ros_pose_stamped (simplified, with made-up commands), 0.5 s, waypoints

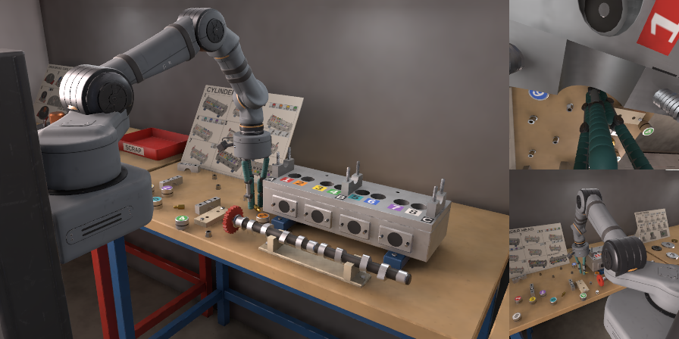R 602 47 843, -3 -6 -100, -49 -87 7, 16. Base. Camera -318 -641 1359, 75 56 -34, 60 -80 0
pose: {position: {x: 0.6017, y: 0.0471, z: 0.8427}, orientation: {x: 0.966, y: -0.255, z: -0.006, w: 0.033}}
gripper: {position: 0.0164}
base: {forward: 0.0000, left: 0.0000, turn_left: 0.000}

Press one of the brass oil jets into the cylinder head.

pose: {position: {x: 0.6045, y: 0.0523, z: 0.9599}, orientation: {x: 0.903, y: -0.387, z: 0.077, w: -0.172}}
gripper: {position: 0.0085}
base: {forward: 0.0001, left: 0.0005, turn_left: 0.000}
